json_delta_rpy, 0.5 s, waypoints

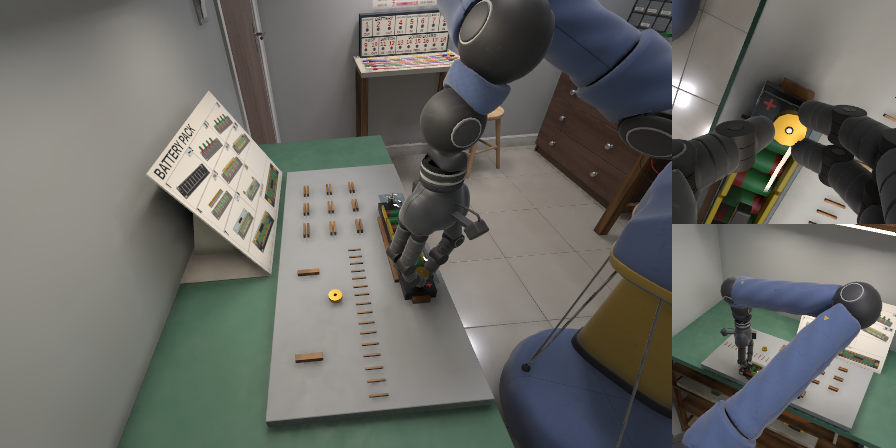R 609 -334 909, 0 -1 -100, 99 -12 0, 14, tips 0 -18 176, 15 19 178, -15 17 178. Base. Camera 930 -92 1332, -40 -66 -64, -83 55 -5

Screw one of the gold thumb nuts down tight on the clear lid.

{"arm": {"position": {"x": 0.4, "y": 0.2, "z": 0.5}, "rotation": {"roll": -0.1, "pitch": -0.2, "yaw": -0.1}, "grip": 0.16, "thumb": {"thumb_x": 0.0, "thumb_y": -5.5, "thumb_z": 0.1}, "index": {"index_x": 0.0, "index_y": 4.8, "index_z": 0.1}, "middle": {"middle_x": 0.0, "middle_y": 4.8, "middle_z": 0.1}}, "base": {"forward": -0.2, "left": 0.7, "turn_left": 0.0}}
